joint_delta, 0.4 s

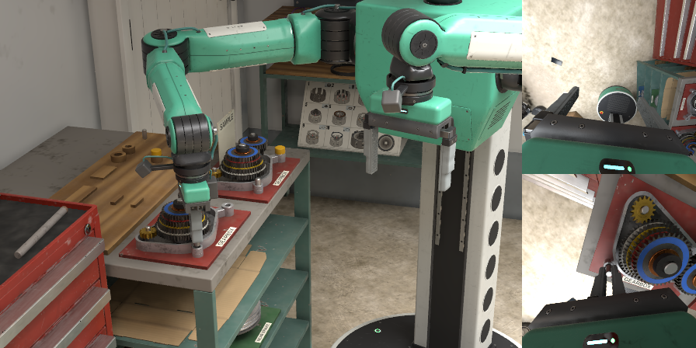R joints 90 41 -97 92 -91 83 -87, 635 -228 55, 0 -1 -100, -67 -74 1, 10. L joints 115 35 -101 76 -71 98 -139, 675 237 306, 0 0 -100, 0 -100 0, 110. Torso joints 599. Base. Camera 1765 771 836, -74 -55 -40, -58 81 -3

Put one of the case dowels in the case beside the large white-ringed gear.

R492500498498494493500490 B500500500
